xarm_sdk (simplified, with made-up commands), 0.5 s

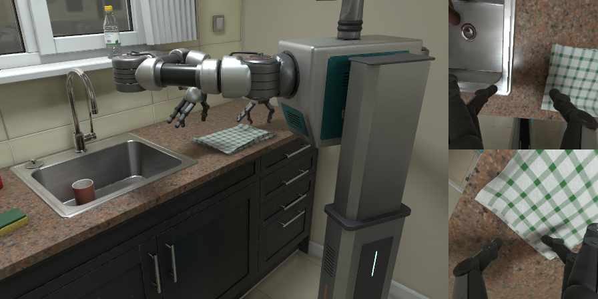R 646 -28 225, -1 -2 -100, 35 94 -2, 66, tips 0 -45 145, 23 101 131, 0 39 147, -23 99 133. L 505 333 314, 14 10 -99, 43 -90 -3, 90, tips 0 55 145, 23 -103 129, 0 -52 147, -23 -102 129. Base. Camera -783 679 750, 86 -32 -39, -35 -94 -2
right.set_servo_cartesian([645.6, -28.2, 225.3, -179.0, -0.1, 159.6])
right.set_gripper_position(447)
right.move_thumb(0.0, -44.7, 145.1)
right.move_index(23.0, 101.1, 130.6)
right.move_middle(0.0, 39.2, 146.7)
right.move_ring(-23.0, 98.8, 132.5)
left.set_servo_cartesian([504.8, 332.6, 313.5, -178.1, -9.7, 25.3])
left.set_gripper_position(604)
left.move_thumb(0.0, 54.8, 144.8)
left.move_index(23.0, -102.7, 128.9)
left.move_middle(0.0, -52.4, 146.6)
left.move_ring(-23.0, -102.3, 128.9)
base.move(0.0, 0.0, 0.0)

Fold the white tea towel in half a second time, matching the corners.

right.set_servo_cartesian([700.5, -6.6, 219.0, -180.7, 7.3, 140.4])
right.set_gripper_position(432)
right.move_thumb(0.0, -41.5, 145.1)
right.move_index(23.0, 103.0, 129.3)
right.move_middle(0.0, 40.6, 146.7)
right.move_ring(-23.0, 101.1, 131.2)
left.set_servo_cartesian([505.5, 333.0, 313.2, -178.2, -9.6, 25.3])
left.set_gripper_position(606)
left.move_thumb(0.0, 54.8, 144.4)
left.move_index(23.0, -103.0, 128.7)
left.move_middle(0.0, -53.5, 146.3)
left.move_ring(-23.0, -102.4, 128.9)
base.move(-0.1, 0.0, 0.0)
